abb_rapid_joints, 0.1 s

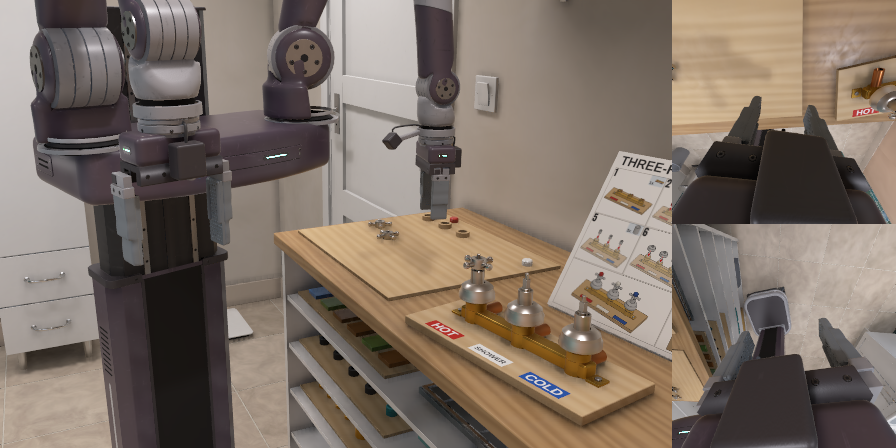R joints 3 0 38 110 0 32 -4, 358 -206 260, 0 0 -100, 0 -100 0, 94. L joints 60 12 47 116 6 6 -8, 184 401 152, 1 -1 -100, 85 -52 1, 62. Torso joints 860. Base. Camera 1013 -526 491, -74 61 -29, 64 77 -1
T_ROB_R: MoveAbsJ [3.5,0.4,37.8,110.1,0.1,31.9,-3.6], vmax, fine, tool0;
T_ROB_R: g_MoveTo 94.0;
T_ROB_L: MoveAbsJ [60.3,11.8,46.8,115.9,6.0,5.9,-7.9], vmax, fine, tool0;
T_ROB_L: g_MoveTo 62.3;
Set_torso [860.2];
Set_base [0.0,0.0,0.0];

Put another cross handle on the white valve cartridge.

T_ROB_R: MoveAbsJ [3.4,0.3,37.8,110.1,-0.1,31.8,-3.4], vmax, fine, tool0;
T_ROB_L: MoveAbsJ [72.6,14.5,45.5,115.6,1.0,4.7,-9.7], vmax, fine, tool0;
Set_base [-0.1,0.0,0.0];
